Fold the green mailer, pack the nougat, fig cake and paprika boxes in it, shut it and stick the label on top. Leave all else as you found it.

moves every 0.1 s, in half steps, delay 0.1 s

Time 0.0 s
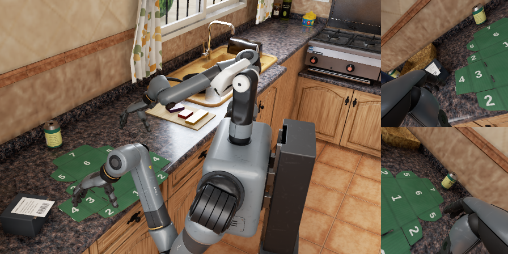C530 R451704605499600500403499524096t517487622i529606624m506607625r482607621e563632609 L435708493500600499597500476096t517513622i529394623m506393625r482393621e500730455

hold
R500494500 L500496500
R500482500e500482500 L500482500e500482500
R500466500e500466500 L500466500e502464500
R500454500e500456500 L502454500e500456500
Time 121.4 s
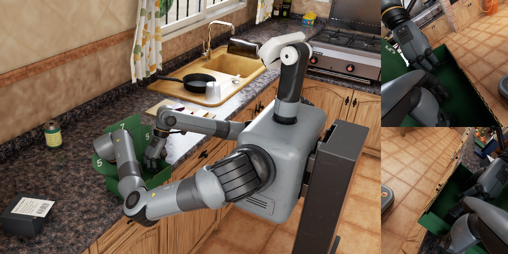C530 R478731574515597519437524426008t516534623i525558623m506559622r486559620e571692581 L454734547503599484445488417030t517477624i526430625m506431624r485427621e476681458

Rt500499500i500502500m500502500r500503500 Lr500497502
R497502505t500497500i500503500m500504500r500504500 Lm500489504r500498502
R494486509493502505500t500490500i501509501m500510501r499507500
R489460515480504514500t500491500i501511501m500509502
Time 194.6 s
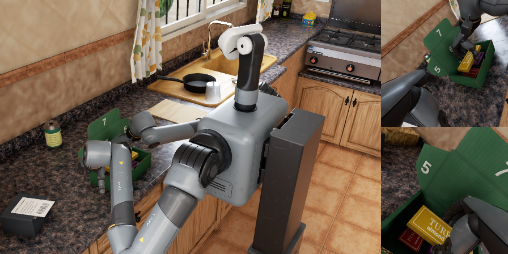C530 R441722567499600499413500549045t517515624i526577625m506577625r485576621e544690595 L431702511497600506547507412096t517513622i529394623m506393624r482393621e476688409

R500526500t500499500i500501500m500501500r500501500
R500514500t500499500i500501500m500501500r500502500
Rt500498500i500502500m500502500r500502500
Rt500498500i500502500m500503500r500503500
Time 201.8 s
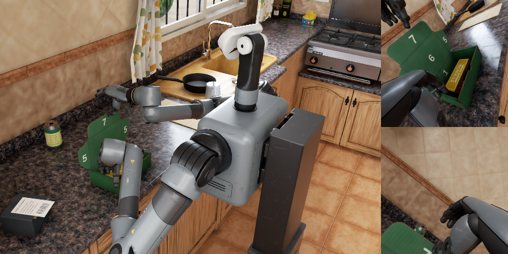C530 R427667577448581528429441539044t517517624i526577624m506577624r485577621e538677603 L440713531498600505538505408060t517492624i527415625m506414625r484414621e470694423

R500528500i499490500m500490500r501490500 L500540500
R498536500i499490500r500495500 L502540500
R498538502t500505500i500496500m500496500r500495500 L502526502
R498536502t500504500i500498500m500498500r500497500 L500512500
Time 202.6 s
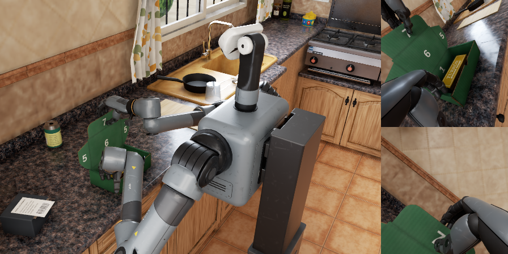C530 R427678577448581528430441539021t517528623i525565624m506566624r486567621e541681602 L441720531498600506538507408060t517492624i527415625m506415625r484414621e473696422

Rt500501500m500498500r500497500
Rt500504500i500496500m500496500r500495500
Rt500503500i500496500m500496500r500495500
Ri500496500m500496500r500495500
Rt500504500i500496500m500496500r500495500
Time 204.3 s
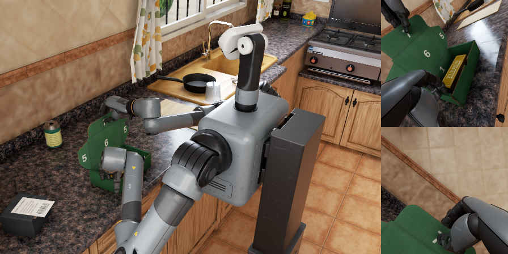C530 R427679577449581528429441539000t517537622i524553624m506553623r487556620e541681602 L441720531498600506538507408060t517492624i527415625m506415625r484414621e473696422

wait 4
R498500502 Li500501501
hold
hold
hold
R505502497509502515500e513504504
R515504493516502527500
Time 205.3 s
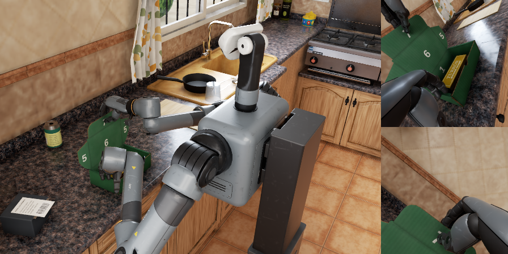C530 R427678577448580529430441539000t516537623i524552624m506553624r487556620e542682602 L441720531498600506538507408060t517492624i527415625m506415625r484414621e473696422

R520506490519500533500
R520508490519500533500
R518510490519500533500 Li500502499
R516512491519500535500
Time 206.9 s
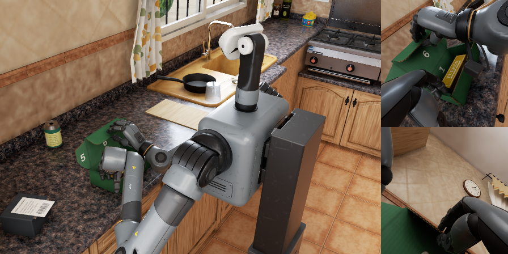C530 R433694574415526547478403513008t517534623i524558625m506560625r486558620e552691598 L441720531497600506538507408060t517492624i527415625m506415625r484414621e473696422

R489524506483500467500t500489500i501511499m500509499r499510500
R485522509481500465500t500486500i501514499m500509498r499510500e503498504
R482520512481500465500t500490500i501512499m500507498
R484516509481500467500t500498500
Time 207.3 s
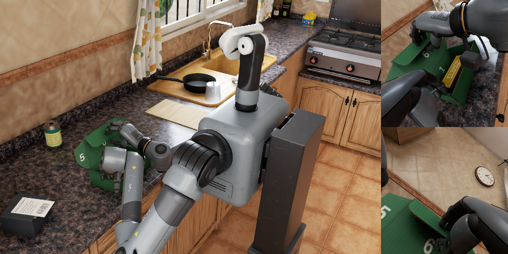C530 R431698575424549542457413524034t516522623i526571624m506574625r486568620e553691598 L441720531497600506538507408060t517492624i527415625m506415625r484414621e473696422

R505506497485500475500t500497500i501509499m500503498r499507501
R531494482491500485500t500492501i501513500m500508499r499511500
R549484472496500493500t500487501i501511501m500513499r499513500e527502505 Li500503500
R557474468497500495500i500505501m500511500r499510500e527500505
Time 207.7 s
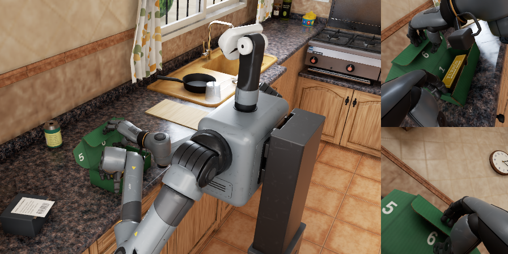C530 R435698573432563538445422531050t516516624i527584624m506582623r485577621e556692598 L441720531498600506538507408060t517492624i527415625m506415625r484414621e473696422

R557454468494500489500i500500501e519500504
R549436472493500485500i500498500m500498501r500503500e507498505
R529454482496500489500m500495501
R509484492i500499500m500495501
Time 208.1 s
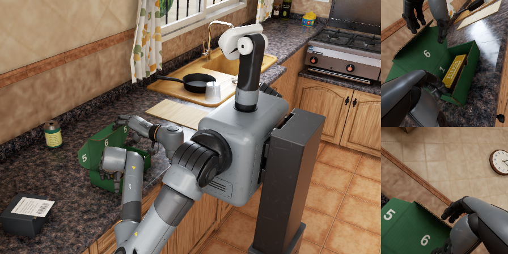C530 R447687566437569535439428533062t516508624i527585624m506588624r484586621e559691599 L441720531498600506538507408060t517492624i527415625m506415625r484414621e473696422

hold
Rm500499501
hold
R509500515498496498500 L498496488500498500500i500502500
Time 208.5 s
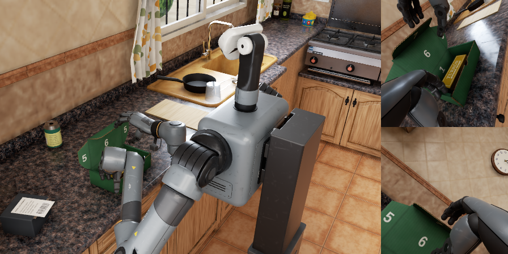C530 R447687566437570535439428534061t516508624i527585625m506585624r484586621e559691599 L441720532498600506538507408060t517492624i527415625m506415624r484414621e473696422

R531496551497486495500 L491468465509494504500
R549494582496478493500e613424563 L482446440518490511500
R555492593498476490500r500499500e625396563 L478446429526488515500i500499500
R543498593498474490500e609390543 L465454440528486517500
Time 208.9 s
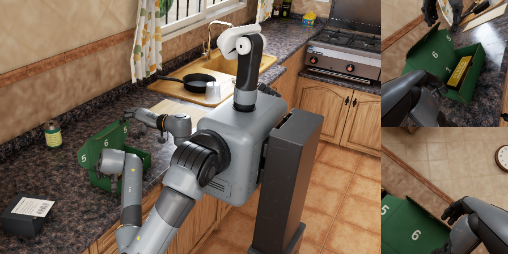C530 R454687578437573526432432528061t516508624i527585625m506585625r484586621e579677610 L437713523492598515542517411059t517492624i527417625m506415625r484414621e482692410

R513510595496476491500e575406528 L442458477530486516500
R486522601496478491500 L424460515530486516500
R468528604496480491500 L413462542527486515500
R464528603496480493500 L412464550526486515500
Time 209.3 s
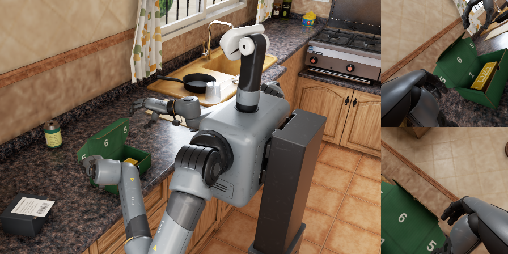C530 R455690601440579512423438515061t516508624i527585625m506585625r484585621e589662615 L422702522476590537547544424060t517492624i527416625m506414625r484414621e486696412

R465526599498480492500 L415470552523488514500
R461524589499482494500 L414480550518490511500
R444522579499488496500 L408494549511494506500
R431522555 L415508552
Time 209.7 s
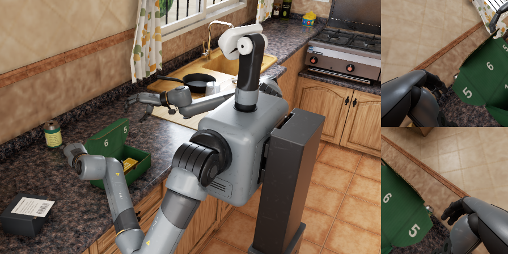C530 R445696621442582504419442505061t516508624i527585625m506585625r484585621e580659617 L402697534467582546548557434060t517492624i527415625m506414625r484414621e477700426

R433518513500498498500 L443514560
R446514476 L482514563
R464506454 L516508558
R480504453 L529504545
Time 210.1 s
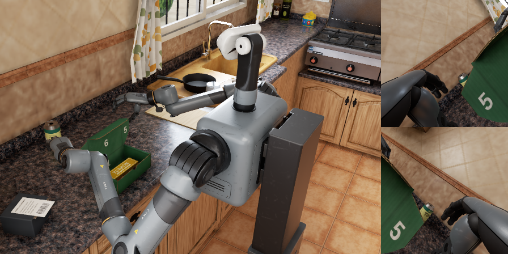C530 R433699620443582503418443505061t516508624i527585625m506585625r484585621e568662618 L395700545467582546549557434060t517492624i527415625m506414625r484414621e472702438

R492500471 L519500525
hold
hold
hold
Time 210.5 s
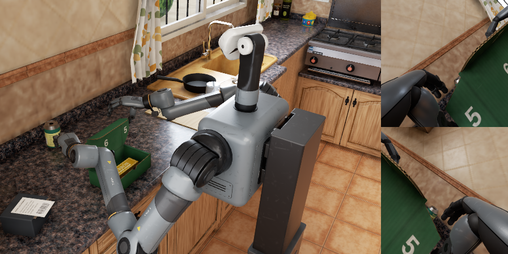C530 R432699615443582503418443505061t516508624i527585625m506585625r484585621e567663617 L398700550466582546548557434060t517492624i527415625m506414625r484414621e473703441

R502500500
hold
R504500499 L502500498
L502500498
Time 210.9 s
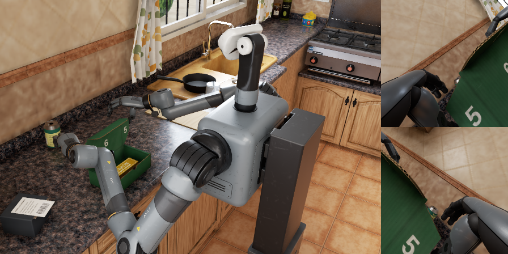C530 R432699615443582503418443505061t516508624i527585625m506585625r484585621e567663617 L398700549466582547548557434060t517492624i527415625m506414625r484414621e473703441

R502500500
hold
hold
R506500489500502500500 L509502502
R510498480500504500500 L519502502500502500500
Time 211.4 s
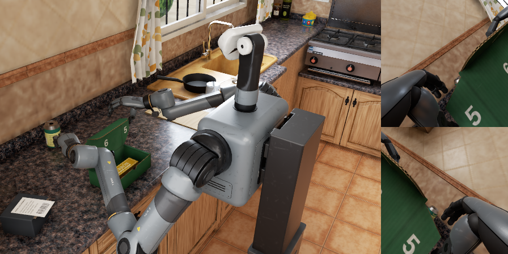C530 R432699615443582503418443505061t516508624i527585625m506585625r484585621e568663617 L398700549466582546548557434060t517492624i527415625m506414625r484414621e473703441

R516498478e514500499 L524500497500500500500
R522498479500504500500e518496500 L525498493500496502500
R522498479500506500500e520502498 L527500494500494500500
R522500477500508500500t502501500e518506496 L528502498500492500500t501499500
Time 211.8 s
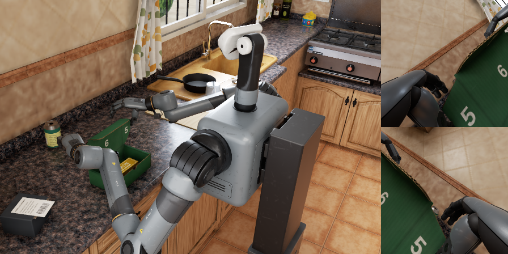C530 R436699611443582505418443508061t515507624i527585625m506585625r484585621e572663617 L403701548465582546549558435061t515492623i527415625m506414625r484414621e478706440

R517502474500506500500e514506497 L529504500500494500500t502499500
R515502473498506500500e512506498 L529502500500496500500t503498500
R513502471t504502500e509508496 L527502503t504497501
R511504471e507506496 L523502504t504497501
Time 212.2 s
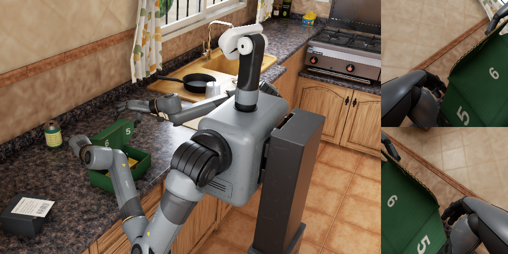C530 R441699606443582508419443511062t514507624i527585625m506585625r484585621e575664616 L409701548463582544551557436061t514493623i527415625m506414625r484414621e484708441

R506502480500500500500t505503500 L515502503t505497501
hold
hold
Lt503498500
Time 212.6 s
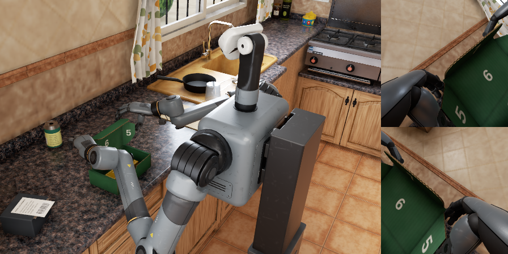C530 R442699603443582508419443511060t518509623i527585625m506585625r484585621e576664616 L412701548463582544551557436060t517492624i527415625m506414625r484414621e485708441

Rt502501500
hold
Rt501500500
R500502490 L507500507
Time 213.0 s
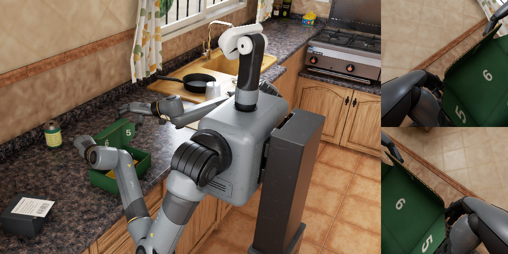C530 R442699603443582508419443511059t518509623i527585625m506585625r484585621e576664616 L412701548464582544551557436060t518491624i527415625m506414625r484414621e485708441

R502502479 L518500511502502500500
R502502471500498500500t501500500 L527502515502504500500
R502502469500496500500 L528502517500506500500t501498500
R498502470500496500500 L526500517500506500500
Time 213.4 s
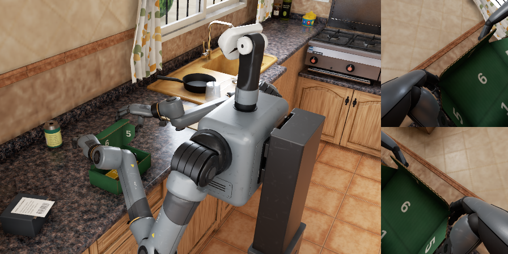C530 R442700597443582507418443509061t517508623i527585625m506585625r484585621e576665616 L417701551465582546549557435060t518492624i527415625m506414625r484414621e487709442

R496500470500494500500t501502500i500499500m500499500r500499500 L524500518500506500500m500501500r500501500
R503498475500494500500t500504500i500498500r500498500 L525498511500506498500t500497500i500502500r501506500
R513494483500494498500t500511500i500494500m500497499r500495500 L523494502498506498500t500486500i499508500m500504500
R518494488499494496500t501521499i499490500m500495499 L523494493496508499500t501474497i499514499m500507499
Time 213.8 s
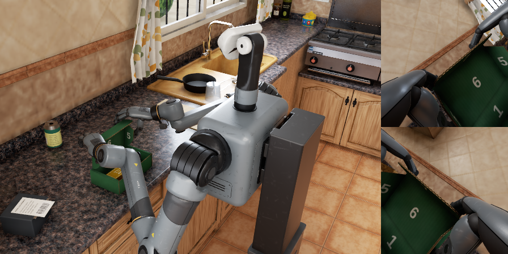C530 R443700593444583504418444506058t516510623i527583625m506584625r484583621e576665616 L421701552467583546547556432057t516490624i527416625m506416625r484419621e487709441

R520494488499492496500t503531495i499484498m500491498r500495500 L523494491495508497500t503467493i499518498m500509498
R520498486499494496500t504531493i499484498m500491499 L520500490t503475494i499513498
R518502486t503525493i499484497m500489499r500497500 L521504492t503481495i499513498m500511499r500505500
R513504491t501509498i499490499r501492500 L517504494t502494499i499507499m500508500r501510500
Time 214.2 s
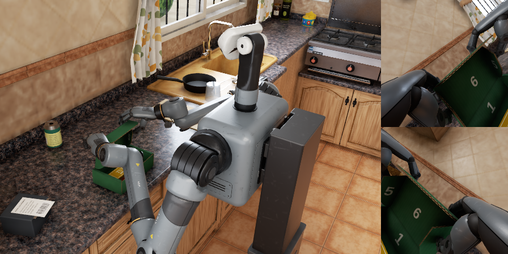C530 R447699590446584502416446503020t517536620i526570623m506574623r485578621e578662617 L425701550470584545546554430020t516465620i526431623m506426623r485421621e487708438

Rt500498501i500494499m500495500r501489500 Lt502500501i500505500r501512500
Rt499495502i500497500m500497501r501489500 Lt502504502m500503501r501511500
Rt498494502i500499500m500499501r501493500 Lt502505502i500500501m500501501
Rt498495502i500500501m500500501r500496500 Lt502505502r500505500
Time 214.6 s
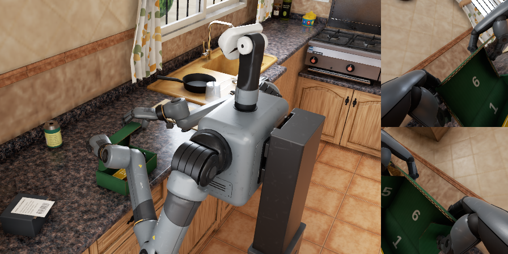C530 R448699590446584502416446503019t516532622i525566624m506568624r486567621e579662617 L426701550470584545546554430017t516467621i525434624m506432624r486434621e488708437

Rr500497500 Lt501511502i501494501m500494501r500497500
Rt500498501 Lt501509502i500496501m500497501r499494500
R500502500i501500500 Lt502514501i501492500m500494500r499490500
Rt501499500 Lt502515501i501493500m500495500r499491500
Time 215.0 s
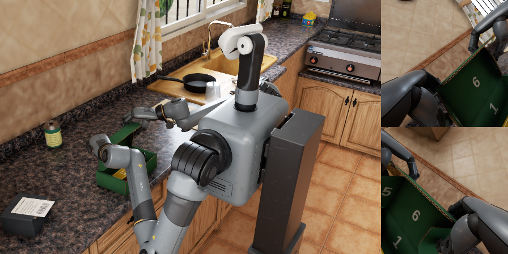C530 R448699590446584502416446503024t515527623i525567624m506569624r486564621e579662617 L426701550470584545546554430030t515476623i526429625m506428625r485430621e488708437

Ri500501500 Lt503514501m500495500
Lt502511500
Rt502500500 Lt502506500
Lt502503500
